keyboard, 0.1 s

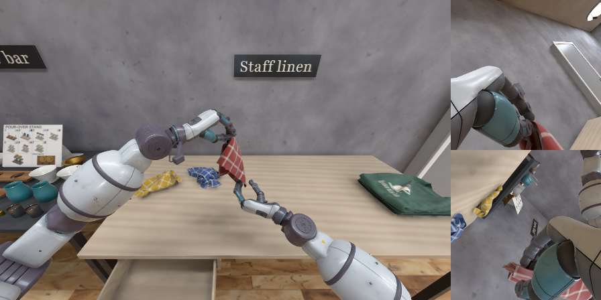R 92 451 508, -18 -20 96, -98 1 -18, 26, tips 21 35 153, 30 81 155, 6 81 155. L 13 215 508, 66 58 47, -47 81 -34, 0, tips 22 -52 151, 31 -69 155, 5 -64 153. Base. Head 0 29. Camera 1474, 0 48 88, 100 0 0

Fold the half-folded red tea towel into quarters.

R> x1
